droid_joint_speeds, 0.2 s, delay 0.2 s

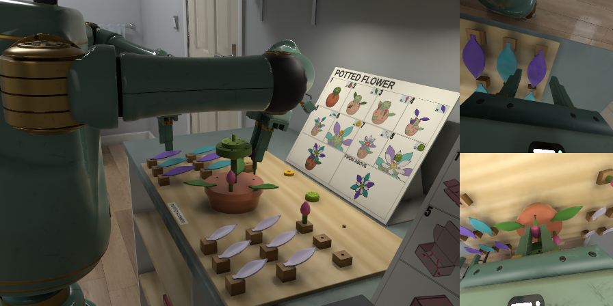R joints 97 6 -90 72 143 -117 -75, 481 5 118, -30 2 -95, 1 -100 -2, 18. L joints 109 75 -112 137 109 -95 91, 348 303 74, 1 1 -100, 0 100 1, 57. Torso joints 278. Base. Camera 97 -823 434, 34 88 -32, 93 -36 -1

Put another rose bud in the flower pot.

[-0.03, 0.00, 0.00, 0.01, -0.04, 0.03, -0.01, 0.91, 0.00, 0.00, 0.00, 0.00, 0.00, 0.00, 0.00, 0.48, 0.000, 0.000, 0.000, 0.00]
